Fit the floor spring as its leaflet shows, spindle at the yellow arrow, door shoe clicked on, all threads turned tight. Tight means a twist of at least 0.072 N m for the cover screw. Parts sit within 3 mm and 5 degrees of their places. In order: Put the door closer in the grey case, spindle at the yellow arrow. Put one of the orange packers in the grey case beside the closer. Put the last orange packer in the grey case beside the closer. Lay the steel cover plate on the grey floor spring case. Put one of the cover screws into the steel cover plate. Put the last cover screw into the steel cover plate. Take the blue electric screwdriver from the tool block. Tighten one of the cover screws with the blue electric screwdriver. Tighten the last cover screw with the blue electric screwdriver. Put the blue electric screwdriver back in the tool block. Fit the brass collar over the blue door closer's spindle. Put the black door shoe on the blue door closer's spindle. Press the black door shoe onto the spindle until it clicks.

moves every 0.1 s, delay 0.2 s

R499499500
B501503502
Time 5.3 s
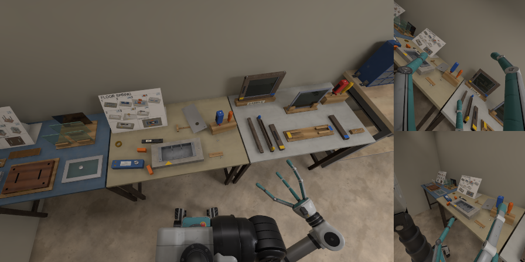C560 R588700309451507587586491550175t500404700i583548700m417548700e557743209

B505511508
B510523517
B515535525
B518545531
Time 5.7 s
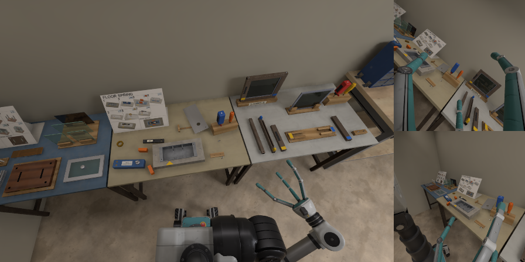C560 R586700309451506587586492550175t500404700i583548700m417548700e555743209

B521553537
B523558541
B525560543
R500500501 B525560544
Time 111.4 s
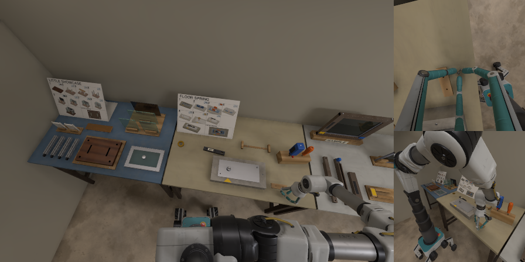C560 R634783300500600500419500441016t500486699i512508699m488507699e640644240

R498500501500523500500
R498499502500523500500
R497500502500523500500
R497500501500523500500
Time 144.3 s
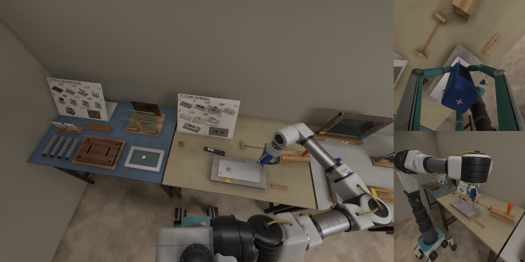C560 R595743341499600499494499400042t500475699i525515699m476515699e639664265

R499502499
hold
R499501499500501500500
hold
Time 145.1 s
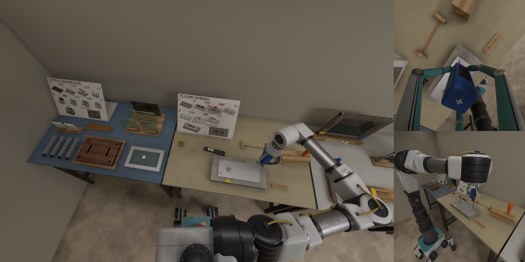C560 R595743341499600499493499400042t500475699i525515699m476515699e639664265

hold
R499498499
hold
Rt501511497i473494492m521487492
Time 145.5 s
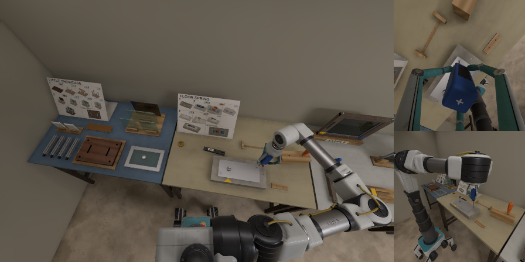C560 R595743341499600499493499400042t500475699i526514699m477517699e639664265

hold
hold
R499498499500494500500
R499497499500489500500t501511498i472495493m520486493
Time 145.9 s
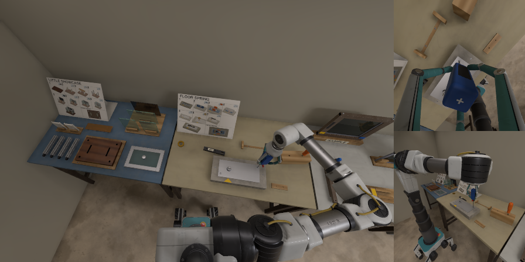C560 R595743341499600499493499400042t500475699i527514699m478517699e639664265

R499494499500489500500
R497490499
R490485497
R481481495t501511497i473491491m523489492
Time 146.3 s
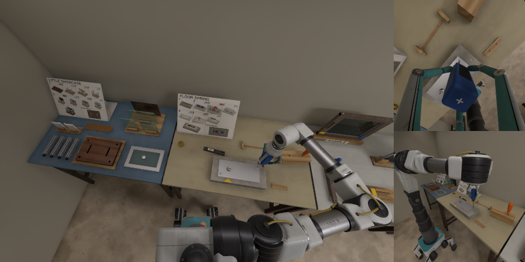C560 R595743341499600499504499400043t500475699i525516699m475515699e639664265

R467482492500501500500t501511497i474489491m524491492
R456486490500502500500t501511497i476488492m525491492
R447489489500502500500t501510497i478489493
R443491488500502500500
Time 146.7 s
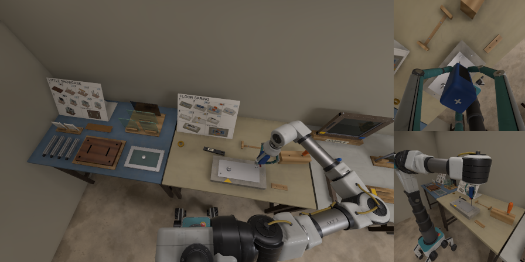C560 R586737339499600499504499400042t500475699i522517699m473514699e638665268

R440493487500502500500t501511497i477488492m526492492
R440494486500502500500
R440495486500502500500
R441497486500502500500t501511497i478490493e480516537
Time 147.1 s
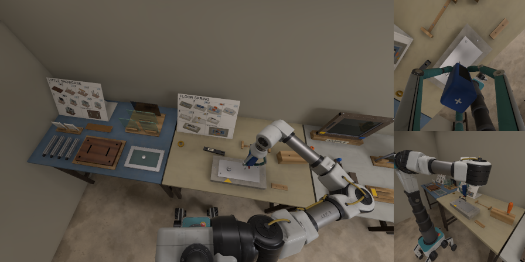C560 R568735335500600499501499400042t500475699i523516699m474514699e634670278

R442499487
R444500488500502500500
R450502489t501511497i477489492m526492492
R459503490
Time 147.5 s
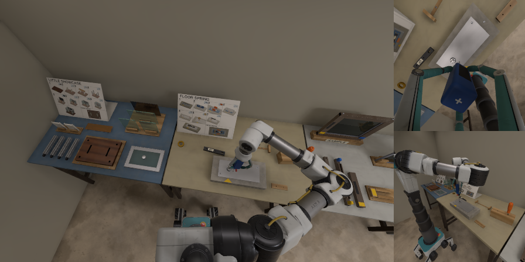C560 R551736332500600499499499400042t500475699i524516699m475515699e629675289

R470505492500501501500
R481505494
R490503496
hold
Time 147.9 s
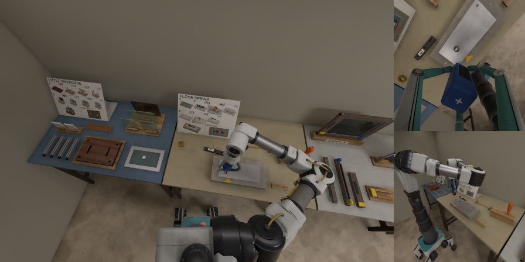C560 R538738329499600499498499400042t500475699i524516699m475515699e620682301

R498499499
hold
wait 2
R497500502
R495502505501500499500
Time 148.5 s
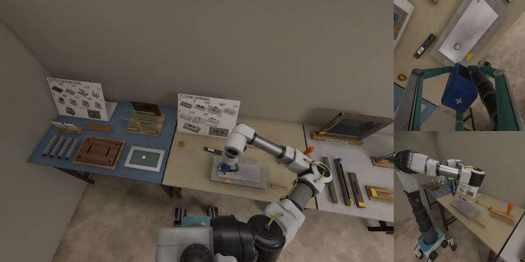C560 R537738329499600499498499400042t500475699i525515699m475515699e619682301

R494503506
R494503506
hold
R497500501501500500500
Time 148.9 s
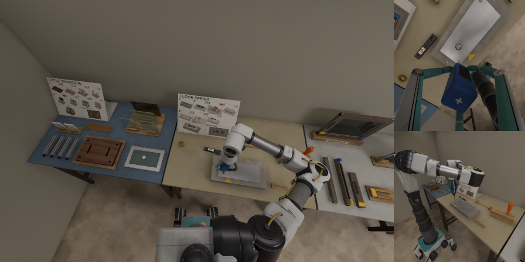C560 R536740331500600500498500400042t500475699i525515699m475515699e618683302

hold
hold
hold
R499499499
